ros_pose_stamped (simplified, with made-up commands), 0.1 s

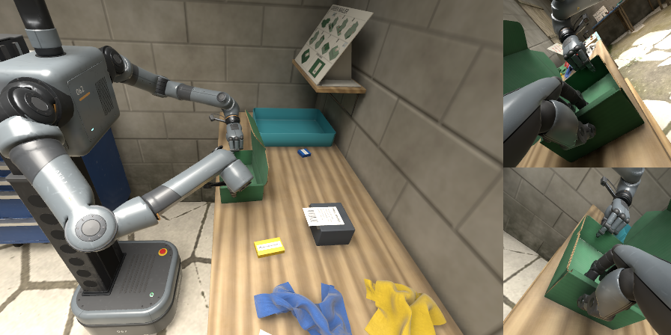R 536 -69 53, 2 16 -99, 3 99 16, 0, tips 16 36 123, 24 56 123, 6 46 62, -14 43 57. L 534 169 57, 7 -31 -95, -19 93 -31, 0, tips 17 -42 122, 25 -63 124, 6 -46 63, -14 -43 57. Base. Camera 531 -744 662, 8 80 -59, 100 -6 5
right_pose: {position: {x: 0.5361, y: -0.0693, z: 0.0534}, orientation: {x: 0.015, y: 0.997, z: 0.078, w: 0.011}}
right_gripper: {position: 0.0000}
right_thumb: {thumb_x: 0.0155, thumb_y: 0.0365, thumb_z: 0.1231}
right_index: {index_x: 0.0243, index_y: 0.0557, index_z: 0.1226}
right_middle: {middle_x: 0.0056, middle_y: 0.0464, middle_z: 0.0619}
right_ring: {ring_x: -0.0136, ring_y: 0.0431, ring_z: 0.0568}
left_pose: {position: {x: 0.5343, y: 0.1695, z: 0.0566}, orientation: {x: -0.098, y: 0.982, z: -0.158, w: 0.019}}
left_gripper: {position: 0.0000}
left_thumb: {thumb_x: 0.0165, thumb_y: -0.0424, thumb_z: 0.1223}
left_index: {index_x: 0.0250, index_y: -0.0631, index_z: 0.1238}
left_middle: {middle_x: 0.0056, middle_y: -0.0461, middle_z: 0.0635}
left_ring: {ring_x: -0.0136, ring_y: -0.0430, ring_z: 0.0566}
base: {forward: 0.0000, left: 0.0000, turn_left: 0.000}

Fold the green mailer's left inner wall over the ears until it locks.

right_pose: {position: {x: 0.5359, y: -0.0691, z: 0.0442}, orientation: {x: 0.015, y: 0.997, z: 0.078, w: 0.000}}
right_thumb: {thumb_x: 0.0213, thumb_y: 0.0620, thumb_z: 0.1121}
right_index: {index_x: 0.0228, index_y: 0.0380, index_z: 0.1137}
right_middle: {middle_x: 0.0056, middle_y: 0.0452, middle_z: 0.0632}
right_ring: {ring_x: -0.0135, ring_y: 0.0432, ring_z: 0.0568}
left_pose: {position: {x: 0.5359, y: 0.1661, z: 0.0387}, orientation: {x: -0.099, y: 0.988, z: -0.120, w: 0.005}}
left_gripper: {position: 0.0005}
left_thumb: {thumb_x: 0.0203, thumb_y: -0.0651, thumb_z: 0.1120}
left_index: {index_x: 0.0234, index_y: -0.0443, index_z: 0.1157}
left_middle: {middle_x: 0.0056, middle_y: -0.0450, middle_z: 0.0640}
left_ring: {ring_x: -0.0134, ring_y: -0.0422, ring_z: 0.0564}
